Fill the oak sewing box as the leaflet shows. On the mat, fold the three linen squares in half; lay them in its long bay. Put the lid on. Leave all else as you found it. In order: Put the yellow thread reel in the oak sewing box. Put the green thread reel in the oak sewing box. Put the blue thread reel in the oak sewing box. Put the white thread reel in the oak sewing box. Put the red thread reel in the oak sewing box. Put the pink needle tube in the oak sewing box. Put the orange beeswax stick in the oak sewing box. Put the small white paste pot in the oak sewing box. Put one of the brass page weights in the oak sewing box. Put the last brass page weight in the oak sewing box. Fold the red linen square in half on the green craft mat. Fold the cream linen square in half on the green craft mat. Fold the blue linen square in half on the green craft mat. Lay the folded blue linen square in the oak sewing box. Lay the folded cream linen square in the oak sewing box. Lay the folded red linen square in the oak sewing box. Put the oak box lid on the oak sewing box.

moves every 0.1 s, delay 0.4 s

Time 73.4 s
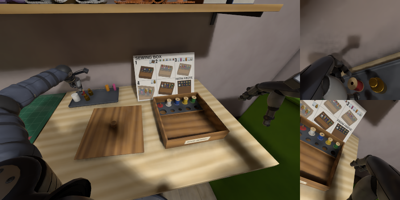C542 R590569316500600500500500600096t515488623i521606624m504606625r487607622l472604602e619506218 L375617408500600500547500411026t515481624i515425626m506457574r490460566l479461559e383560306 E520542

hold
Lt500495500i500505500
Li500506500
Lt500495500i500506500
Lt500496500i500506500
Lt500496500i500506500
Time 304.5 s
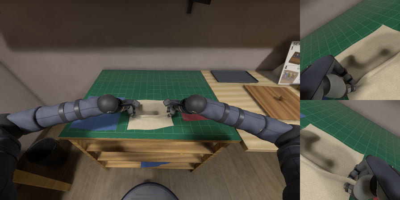C545 R525621343478597495494503600000t516541623i516556624m507545562r490543556l478542551e612582288 L476621344520598496488498401000t512462625i517450625m506455563r490457556l478459551e386574294 E500545

R500495499 L500495500
R500495500 L500495500
hold
hold
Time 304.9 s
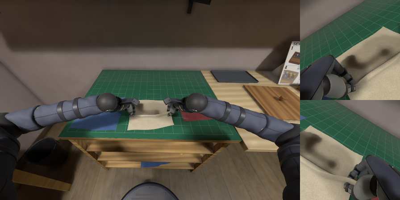C545 R525619342478597495494503600000t516541623i517556624m507545562r490543556l478542551e612582289 L476619344521598496488499401000t512462625i517450625m506455563r490457556l478459551e386573294 E500545

R500499500 L500500500
R500496499 L500496500
R500492499 L500491499
R500489499 L500489499
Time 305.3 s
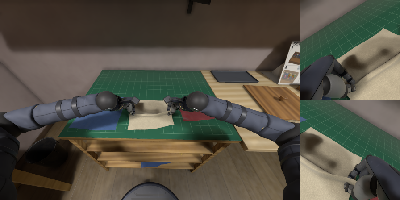C545 R525618342478597496494503600000t516541623i517556624m507545562r490543556l478542551e612581289 L476618344521598496488499401000t512462625i517450625m506455563r490457556l478459551e386573294 E500545

R500489500 L500490498
R500490499 L500490499e500492502
R500490499 L500489499
R500489499 L500489499
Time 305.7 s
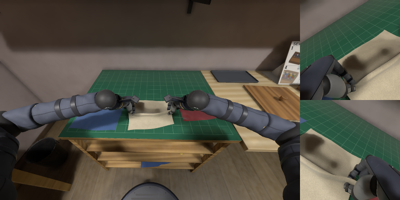C545 R525615342478597495494503600000t516541623i517556624m507545562r490543556l478542551e612580289 L476615343520598496488499401000t512462625i517450625m506455563r490457556l478459551e386572294 E500545

R499489499 L500489498
R499489499 L500489499
R500489499 L500489499
R500490499 L500490499
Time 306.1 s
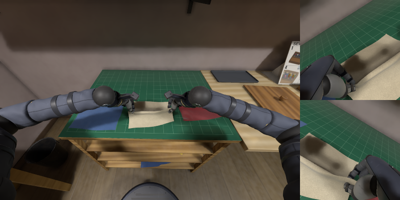C545 R525611342478597496494503600000t516541623i517556624m507545562r490543556l478542551e612578290 L476611343520598496488499401000t512462625i517450625m506455563r490457556l478459551e386569295 E500545

R500490499 L501490498
R500489498 L500489498
R500489496 L500489496
R500490495 L500490495
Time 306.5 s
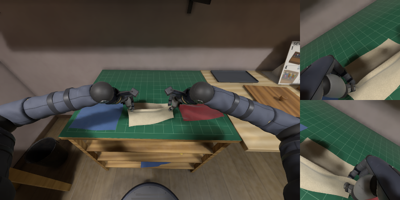C545 R525606341478597496494503600000t516541623i517556624m507545562r490543556l478542551e612576291 L476606342520598496488499401000t512461625i517450625m506455563r490457556l478459551e386567295 E500545

R500490495 L500489496
R500489495e502491501 L499489496
R500489495 L499490496
R500489495 L500490496
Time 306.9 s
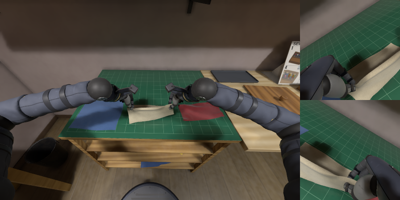C545 R525601340478597496494503600000t516541623i517556624m507545562r490543556l478542551e612575292 L476602341521598496488499401000t512461625i517450625m506455563r490457556l478459551e386565296 E500545

R500490495 L500489496
R500489495 L500489496
R500490495 L500490495
R500491493 L500491493
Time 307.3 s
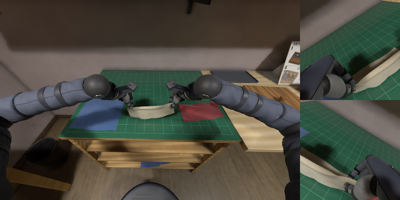C545 R525597338478597496494503600000t516541623i517556624m507545562r490543556l478542551e613572293 L476597339521598496488499401000t511461625i517450625m506455563r490457556l478459551e385563296 E500545

R500492492 L499492492
R500492491 L499492492
R500492491 L500492491
R500492492 L500492491
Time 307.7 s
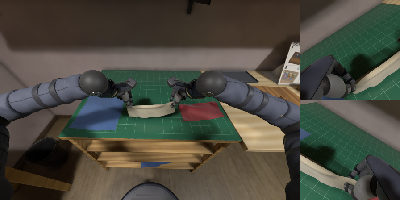C545 R525593336478597496494503600000t516541623i517556624m507545562r490543556l478542551e612570293 L476593337521598496488499401000t511461625i517450625m506455563r490457556l478459551e385561296 E500545

R500493491 L499493491
R500493491 L499492491
R500492491 L500492491e498492499
R500492491 L500492491
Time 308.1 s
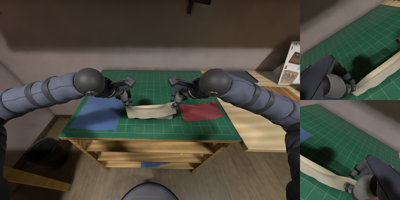C545 R525589332477597496494503600000t516541623i517556624m507545562r490543556l478542551e613568293 L476589333521598496488499401000t511461625i517450625m506455563r490457556l478459551e384559295 E500545

R500493492 L500493492
R500496495 L500496495
R500498498
hold
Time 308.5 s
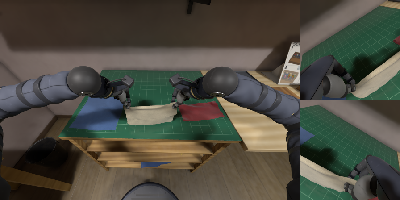C545 R525586328478597496494503600000t516541623i517556624m507545562r490543556l478542551e613567294 L476586330521598496488499401000t512461625i517450625m506455563r490457556l478459551e384557295 E500545

hold
hold
hold
hold
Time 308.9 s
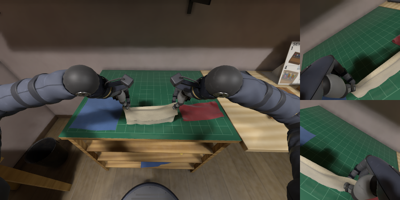C545 R525585327478597496494503600000t516541623i517556624m507545562r490543556l478542551e613566294 L475585328520598496488499401000t512461625i517450625m506455563r490457556l478459551e384556295 E500545

hold
hold
hold
hold
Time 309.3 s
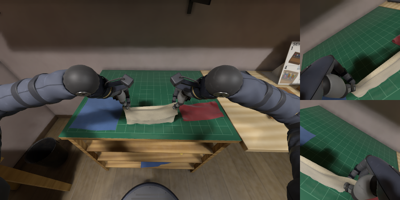C545 R525585327478597495494503600000t516541623i517556624m507545562r490543556l478542551e613566294 L475585328520598496488499401000t512461625i517450625m506455563r490457556l478459551e384556295 E500545

hold
hold
hold
hold
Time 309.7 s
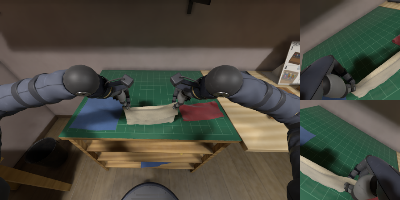C545 R525585327478597495494503600000t516541623i517556624m507545562r490543556l478542551e613566294 L476585328520598496488499401000t512461625i517450625m506455563r490457556l478459551e384556295 E500545

R500505505 L500504505
R500509510 L500508510
R500511514 L500510514
R501511516 L500511515
R501511516 L500511516
R500511516 L500511516
R500512515 L500512515
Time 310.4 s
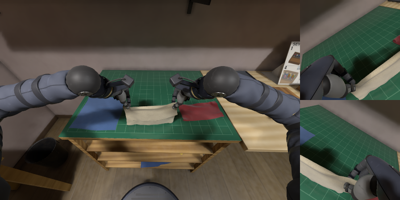C545 R525587330478597495494503600000t516541623i517556624m507545562r490543556l478542551e613567294 L476587331520598496488498401000t511461625i517450625m506455563r490457556l478459551e384558295 E500545

R501513515 L500513515
R501514514 L500514515
R501514514 L501514514
R500514514 L501514514
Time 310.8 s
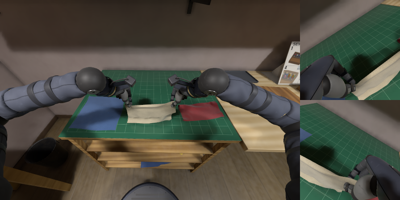C545 R525592336478597495494504600000t516541623i517556624m507545562r490543556l478542551e612570294 L476591337520598496488498401000t511461625i517450625m506455563r490457556l478459551e385560296 E500545

R500514515 L500514515
R501514515500500500500 L500514514
R501514515 L500514514
R500514514 L500513514e504502503
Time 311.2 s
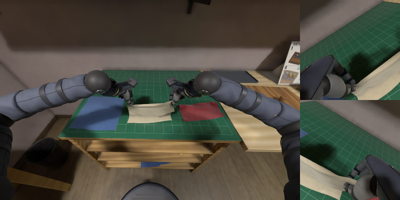C545 R525597342478597495494504600000t516541623i517556624m507545562r490543556l478542551e612573293 L476597343520598496488498401000t511461625i517450625m506455563r490457556l478459551e386563297 E500545

R500514514e498504501 L500514515
R501514514e498502501 L500514515
R501513515 L500514514
R501514514 L500514514
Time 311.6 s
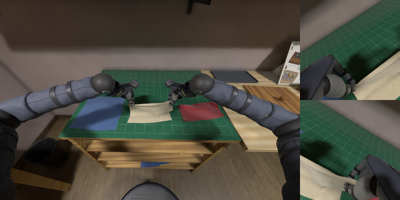C545 R526604348478597495494504600000t516541623i517556624m507545562r490543556l478542551e610575294 L476603350520598496488498401000t511461625i517450625m506455563r490457556l478459551e388566298 E500545

R501514514 L500514514
R500514515 L500514515
R501514515 L500514515
R501514514 L500514514
